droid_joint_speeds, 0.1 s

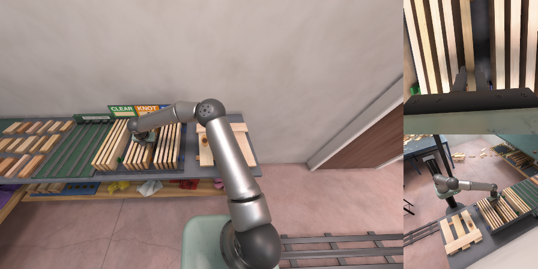R joints -13 61 56 84 109 -58 -92, 523 446 93, 28 8 -96, 0 -100 -8, 15. Torso joints 579. Base. Camera 11 148 738, 67 -2 -74, -3 -100 0

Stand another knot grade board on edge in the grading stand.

[-0.07, 0.06, -0.07, -0.05, -0.05, -0.02, 0.01, 1.00, 0.000, 0.000, 0.000, 0.00]
